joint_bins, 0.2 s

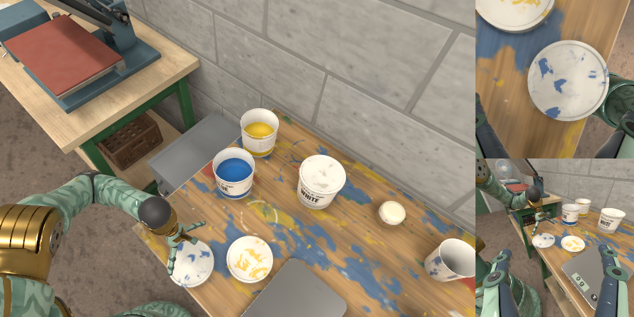R joints 46 36 -21 96 121 -87 31, 382 -82 1125, -19 95 -25, 97 22 7, 83, tips 0 -50 96, 0 49 97. L joints -11 46 5 142 49 -96 93, 269 221 933, 29 -15 -95, -52 -86 -2, 83, tips 0 72 80, 0 -70 83. Torso joints 430. Camera 401 -22 1684, -1 56 -83, 100 -2 -2

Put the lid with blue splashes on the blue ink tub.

128 128 128 128 128 128 128 255 128 128 128 128 128 128 120 124 117 125 117 140 117 255 128 128 128 128 128 128 128
